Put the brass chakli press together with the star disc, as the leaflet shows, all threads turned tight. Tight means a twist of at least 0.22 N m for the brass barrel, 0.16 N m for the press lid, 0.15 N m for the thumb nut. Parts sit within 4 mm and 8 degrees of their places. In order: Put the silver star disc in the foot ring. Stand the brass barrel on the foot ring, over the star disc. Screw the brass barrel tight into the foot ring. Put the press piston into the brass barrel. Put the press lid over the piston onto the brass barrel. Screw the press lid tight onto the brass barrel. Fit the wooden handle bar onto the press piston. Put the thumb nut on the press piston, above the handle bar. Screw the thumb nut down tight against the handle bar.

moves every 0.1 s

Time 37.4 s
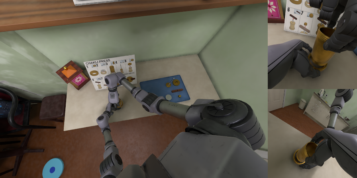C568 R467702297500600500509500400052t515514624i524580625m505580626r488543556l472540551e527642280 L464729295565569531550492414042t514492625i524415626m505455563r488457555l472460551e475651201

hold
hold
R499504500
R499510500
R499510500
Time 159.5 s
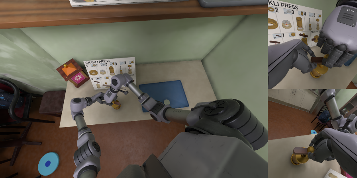C568 R458689294501600500421501438020t514531624i522565625m505565624r488542556l472539551e535652268 L446695297569570479485486402005t514467623i522438625m505455563r488457556l472460551e444637218

R500500499500556501500
R500500499500552501500t502507498i500497499l500501500
R500500499500539501500t501502500i500499500m500499500l500501500
R499500500501522500500t500499500i500501500m500501500l500499500
R499500500501507500500l500499500
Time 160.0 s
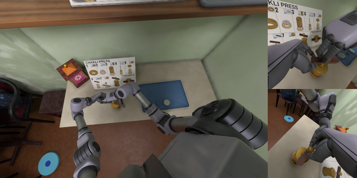C568 R458689293500600500400500502022t514529624i522566625m505565624r488542556l472540551e545656251 L446695297569570479485486402005t514467623i522438625m505455563r488457556l472460551e444637218

R500500500501494500500i500501500m500501500
R500500500500474500500t501500500i500502500m500502500
R499500500500455500500t500499500i500502500m500502500
R499499502500445500500i500501500
R499499502500444500500t501500500i500499500m500500501r500498510l501498508
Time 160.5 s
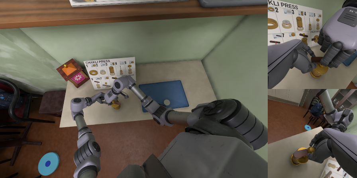C568 R458689293500600501420501440026t514527624i522568625m505568624r488542556l472539551e540654263 L446695297569570479485486402005t515467623i522438625m505455563r488457556l472460551e444637218

R499499501499444500500t501500500i500496500m500497501
R499499500499445500500
R499499500499460500500t500502500i500501500m500500499
R500499500499478500500t500507499i500499500m500499499r500500499l500501500
R501500500500493499500t501512498i500497499m500497499r500500497l500500498
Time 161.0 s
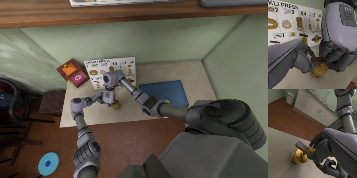C568 R458689294500600500478500402022t515529624i522566625m505565624r489540565l473538559e524645275 L446695297569570479485486402006t515467623i522438625m505455563r488457556l472460551e445637218

R500500500500506499500t501510498
R500500499500527500500t501507498r500500497l500500497
R500500499500546500500t501507498i500496499r500500497
R501501499500554500500t501508498l500500498
R500500499500555500500t501509498i500496499m500497499r500500497l500500498
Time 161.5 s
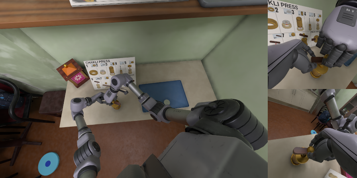C568 R458689294501600500422500438020t514530624i522566625m505564625r489540560l473537555e535651268 L446695297569570479485486402005t514467623i522438625m505455563r488457556l472460551e444637218

R500500499500556500500t502511497i500495499l500500498
R500500499501553501500t502508498i500496499
R500500499501539501500t501503500i500499500m500499500r500500501l500500501
R500500499501521501500t500499500i500501500m500501500
R499500500500507500500
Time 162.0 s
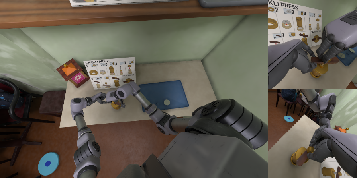C568 R458689293500600500400500502022t514529624i522566625m505565625r489540560l473538555e546656250 L446695297569570479485486402005t515467623i522438625m505455563r488457556l472460551e444637218

R500500500500494500500t500499500i500501500m500501500
R500500501501474500500i500502500m500501500
R500501500500455500500t500498500i500503500m500502500
R499500501500446500500i500502500m500502500
R499499502500443500500t501501500i500499500m500499500r500500506l500500505
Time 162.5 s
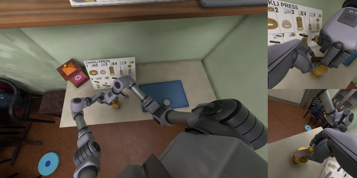C568 R458689293500600501421500439027t514527624i522569625m505567625r489540560l473538555e540654263 L446695297569570479485486402006t515467623i522438625m505455563r488457556l472460551e444637218

R499499501499444500500t501501500i500496500m500496500
R499499501499447500500r500500505
R499499500499461500500t500501500i500501500m500501500l500500501
R500499499500478499500t501506499i500499500m500499500l500500499
R501500500500493499500t501511498i500497499m500498499r500500497l500500497
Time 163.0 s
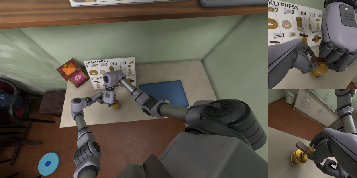C568 R458689294500600500478500402022t515529624i522566625m505565625r489540566l473537559e524645275 L446695297569570479485486402006t515467623i522438625m505455563r488457556l472460551e444637218

R500500500500506500500t501512497i500495499m500495498
R500500500500527500500r500500497l500500497
R500500499500546500500t501511497i500495499m500495498r500500497l500500498
R501500499500554500500l500500498
R500500499500556500500r500500497l500500498
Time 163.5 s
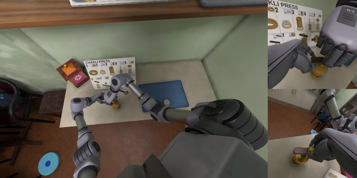C568 R458689294501600500422501438019t514531624i522565625m505564625r489540561l473538555e535652268 L446695297569570479485486402005t514467623i522438625m505455563r488457556l472460551e444637218

R499500499500556500500r500500497l500500498
R500500499500552501500t501508498i500496499m500496499r500500498
R500500499501539501500t501503500i500499500m500499500r500500501l500500501
R500500500501522501500t501500500i500501500m500501500r500500502
R499500500501508500500t500499500
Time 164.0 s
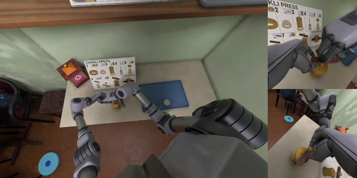C568 R458689293500600500400500502022t514529625i522566625m505565625r489540560l473538555e546656251 L446695297569570479485486402005t515467623i522438625m505455563r488457556l472460551e444637218

R500500500500494500500i500501500m500501500
R499500500500473500500t500499500i500502500m500501500
R500500501500454500500t500498500i500503500m500503500
R499499502500446500500i500502500
R499499501500444500500t501501499i500498500m500499500r500500505l500500504
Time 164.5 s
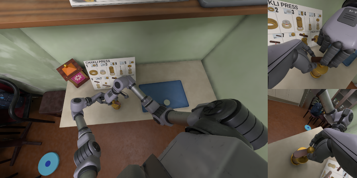C568 R458689294500600501421501439027t514527625i522569625m505568625r489540561l473538555e540654263 L446695297569570479485486402006t515467623i522438625m505455563r488457556l472460551e444637218

R499500500499444500500i500496500m500496500
R500500500499447500500t501501500i500496500
R500499500499461500500t500502500i500501500m500501500
R499499500500477500500t500506499i500499499m500500499r500500499l500500499
R500500500500490499500t501511498i500497499m500498499r500500497l500500497
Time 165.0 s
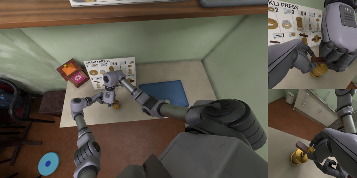C568 R458689294499600500479500402022t515529624i522566625m505565624r489540565l473538559e525646275 L446695297569570479485486402006t515467623i522438625m505455563r488457556l472460551e444637218

Rt501509498i500497499
Rt500509498i500496500r500500497
Ri500495499m500496499r500500497l500500498
Rt500509498l500500498
R500499499500503500500t501510498r500500497l500500498
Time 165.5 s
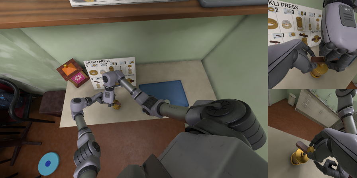C568 R458689294500600500479500402020t515530624i522565625m505564625r489540560l473538555e524645276 L446695297569570479485486402006t515467623i522438625m505455563r488457556l472460551e444637218

R500500499500509500500t501510497r500501497l500501498
R500500500500527500500l500501498
R500500500500545500500t501511497r500501498l500501498
R501500499500554500500
R500500499501555501500i500495499r500501498l500501499
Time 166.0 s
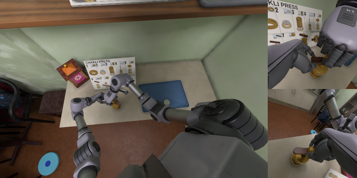C568 R458689294501600500422500437020t514531624i522565625m505565625r488542557l473539552e535652268 L446695297569570479485486402005t514467623i522438625m505455563r488457556l472460551e444637218

R499500499501555501500
R500500499500553501500t501508498i500496499m500497499
R500500500500538500500t501503500i500499500m500499500r500500501
R499500500500521500500t501500500i500501500m500501500r500499501l500499500
R499500500501507500500t500499500
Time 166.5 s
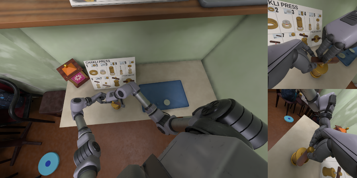C568 R458689293500600499400500502022t514529625i522566625m505565625r488542557l473539552e545656251 L446695297569570479485486402005t515467623i522438625m505455563r488457556l472460551e444637218

R500500500501494500500i500501500m500501500
R500500500500473500500t500499500i500502500m500501500
R500501501500454500500t500498500i500503500m500503500
R499500502500446500500i500501500m500502500
R499499501500444500500t501502500i500498500m500499500r500499509l500499508
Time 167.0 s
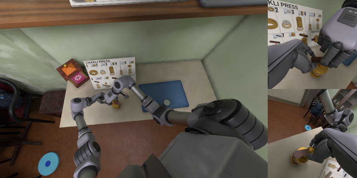C568 R458689293500600501421500439027t514526624i522568625m505568625r488541557l473538552e540654263 L446695297569570479485486402006t515467623i522438625m505455563r488457556l472460551e444637218

R499499501499445500500t501504500i500496500m500496500
R500499500499447499500i500496500r500499508
R500499500499461500500t500504499i500499500m500500499r500500502l500500502
R500499500499478500500t500508498i500498499m500499499r500500498l500500498
R500500500500493499500t501512497i500497499m500498499r500500497
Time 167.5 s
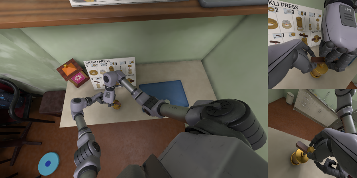C568 R458689294500600500478500402021t515530624i522566625m505565624r489540564l473537558e525645275 L446695297569570479485486402006t515467623i522438625m505455563r488457556l472460551e444637218

R499500499500506499500t500510497i500496499r500500497
R500500499500526500500t500510497i500494499m500495499r500500497l500500498
R500500499500545500500r500500497l500500498
R501500499500554500500r500500497l500500498
R500500499500556501500r500501497l500500498
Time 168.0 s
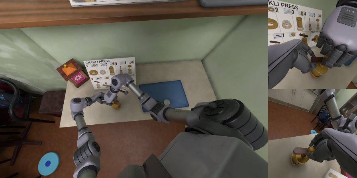C568 R458689294501600500422500438020t514531624i522565625m505565625r489540560l473537555e535652268 L446695297569570479485486402005t514467623i522438625m505455563r488457556l472460551e444637218

R500500499500555501500l500500498 Lt509466484i497534482
R500500499500553500500t501508498i500496499m500497499
R499500500500539500500t500503500i500499500m500499500r500499501l500500501
R499500500501521500500t501500500i500501500m500501500
R499500501501507500500t501500500
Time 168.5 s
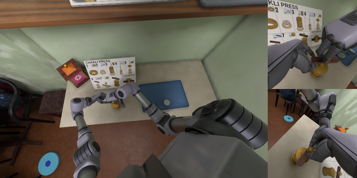C568 R458689293500600500400500503022t514529625i522566625m505565625r489540559l473537555e545656250 L446695297569570479485486402006t515467623i522438625m505455563r488457556l472460551e444637218

R500500500500493500500t500500499i500501500m500501500
R500500500500473500500t500500499i500502500m500502500
R500501500500454500500t500498500i500503500m500503500
R499500501500445500500t500498500i500502500m500502500
R499499502500443500500t501499500i500498500m500499500r500500507l500500504 Lt508467484
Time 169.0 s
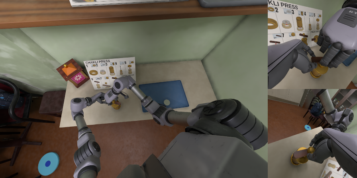C568 R458689293500600501421501439027t514526624i522569625m505568625r489540560l473538555e540654263 L446695297569570479485486402006t515467624i522438625m505455563r488457556l472460551e444637218

R499499501499444500500i500495500m500496500
R500499500499447499500
R500499500499460499500t500503500i500499500m500501500r500500501
R500499500499478500500t500507499i500498499m500499499r500500498l500500499
R501500499500493500500t501512498i500496499m500497499r500500497l500500497
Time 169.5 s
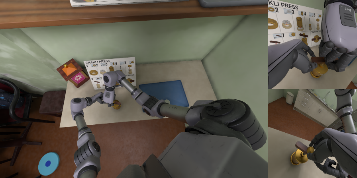C568 R458689294500600500478500403022t515529624i522565625m505565624r489540565l473538559e525646275 L446695297569570479485486402006t516468624i522438625m505455563r488457556l472460551e445637218

R500500499500505500500t500507499i500497499m500498500r500500497
R499500499500526500500t501507499i500495499m500498500r500500497
R500500500500546499500r500500497l500500498
R501501499500554500500t501508498i500494499m500497499r500500497l500500498
R500501499500556501500t502509498m500497499r500500497l500500498
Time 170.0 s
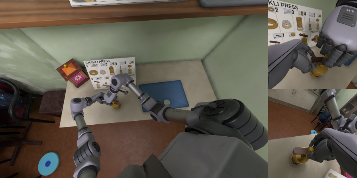C568 R458689294500600500422501437020t514529624i522564625m505564625r489540560l473538555e535651268 L446695297569570479485486402006t515468623i522438625m505455563r488457556l472460551e444637218

R500500499500557501500t502511497i499494498m500496499r500501497l500501498 Lt508467485i498533483
R500500499500554500500t502508498i500495499m500497499r500500498
R500500499500538500500t501503500i500498500m500499500r500500501l500500501
R500500500501521501500t500499500i500501500m500501500
R500500500501507501500m500501500 Lt507469486i497532484
